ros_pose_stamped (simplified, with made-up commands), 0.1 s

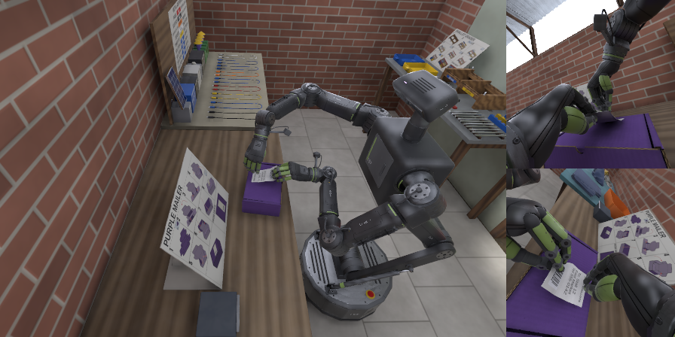R 553 -76 116, 8 0 -100, 27 96 2, 0, tips 15 43 124, 22 53 125, 4 50 125, -12 51 122, -27 53 109. L 474 -60 117, 88 -13 -46, -48 -29 -83, 0, tips 15 -43 123, 21 -52 126, 4 -57 124, -12 -56 121, -27 -51 109. Base. Camera 610 758 905, -4 -73 -68, -100 1 4
right_pose: {position: {x: 0.5531, y: -0.0761, z: 0.1156}, orientation: {x: 0.138, y: 0.990, z: 0.007, w: 0.037}}
right_gripper: {position: 0.0000}
right_thumb: {thumb_x: 0.0151, thumb_y: 0.0428, thumb_z: 0.1239}
right_index: {index_x: 0.0216, index_y: 0.0530, index_z: 0.1251}
right_middle: {middle_x: 0.0037, middle_y: 0.0499, middle_z: 0.1253}
right_ring: {ring_x: -0.0124, ring_y: 0.0506, ring_z: 0.1219}
right_little: {little_x: -0.0273, little_y: 0.0532, little_z: 0.1093}
left_pose: {position: {x: 0.4737, y: -0.0603, z: 0.1174}, orientation: {x: -0.668, y: 0.533, z: -0.449, w: 0.261}}
left_gripper: {position: 0.0000}
left_thumb: {thumb_x: 0.0151, thumb_y: -0.0428, thumb_z: 0.1232}
left_index: {index_x: 0.0208, index_y: -0.0516, index_z: 0.1256}
left_middle: {middle_x: 0.0040, middle_y: -0.0566, middle_z: 0.1242}
left_ring: {ring_x: -0.0125, ring_y: -0.0564, ring_z: 0.1206}
left_little: {little_x: -0.0273, little_y: -0.0514, little_z: 0.1094}
base: {forward: 0.0000, left: 0.0000, turn_left: 0.000}

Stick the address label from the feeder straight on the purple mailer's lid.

right_pose: {position: {x: 0.5534, y: -0.0762, z: 0.1161}, orientation: {x: 0.138, y: 0.990, z: 0.008, w: 0.038}}
right_thumb: {thumb_x: 0.0159, thumb_y: 0.0464, thumb_z: 0.1228}
right_index: {index_x: 0.0213, index_y: 0.0505, index_z: 0.1241}
right_middle: {middle_x: 0.0038, middle_y: 0.0489, middle_z: 0.1249}
right_little: {little_x: -0.0273, little_y: 0.0537, little_z: 0.1092}
left_pose: {position: {x: 0.4737, y: -0.0606, z: 0.1173}, orientation: {x: -0.668, y: 0.534, z: -0.448, w: 0.261}}
left_gripper: {position: 0.0001}
left_thumb: {thumb_x: 0.0180, thumb_y: -0.0513, thumb_z: 0.1201}
left_index: {index_x: 0.0199, index_y: -0.0419, index_z: 0.1216}
left_middle: {middle_x: 0.0045, middle_y: -0.0538, middle_z: 0.1230}
left_ring: {ring_x: -0.0125, ring_y: -0.0562, ring_z: 0.1205}
left_little: {little_x: -0.0274, little_y: -0.0514, little_z: 0.1094}
base: {forward: 0.0001, left: -0.0001, turn_left: 0.000}
